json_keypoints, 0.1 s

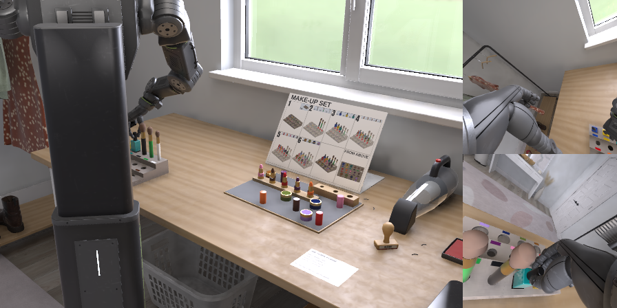R 528 -77 884, 1 1 -100, -18 98 0, 8, tips 13 28 105, 20 49 105, 5 48 105, -9 36 47, -18 35 43. L 547 32 1351, 0 0 -100, -100 0 0, 81, tips 13 10 103, 18 -89 104, 3 -90 105, -11 -90 102, -24 -88 86. Base. Camera -1330 -223 1511, 92 -12 -36, -13 -99 0
{"right": {"points": [527.0, -77.3, 1004.4, 530.8, -90.2, 884.4, 525.7, -63.0, 884.4], "thumb": [12.9, 28.1, 104.5], "index": [20.3, 48.9, 105.3], "middle": [4.8, 47.9, 105.4], "ring": [-8.7, 36.3, 47.0], "little": [-18.4, 35.2, 42.7]}, "left": {"points": [546.8, 31.4, 1471.2, 496.3, 31.7, 1351.3, 596.9, 31.6, 1351.1], "thumb": [12.7, 10.3, 103.3], "index": [17.7, -89.0, 104.3], "middle": [3.3, -89.5, 105.2], "ring": [-10.5, -90.1, 102.1], "little": [-23.6, -87.9, 85.7]}, "base": [0.0, 0.0, 0.000]}

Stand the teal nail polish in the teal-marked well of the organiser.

{"right": {"points": [527.0, -77.2, 998.8, 530.2, -86.4, 878.7, 526.5, -66.8, 878.8], "thumb": [13.4, 39.1, 101.2], "index": [19.1, 43.8, 103.8], "middle": [4.6, 43.0, 103.4], "ring": [-8.8, 36.5, 46.7], "little": [-18.1, 35.0, 43.5]}, "left": {"points": [546.8, 31.3, 1471.3, 496.1, 31.6, 1351.4, 596.7, 31.5, 1351.1]}, "base": [0.1, 0.3, 0.000]}
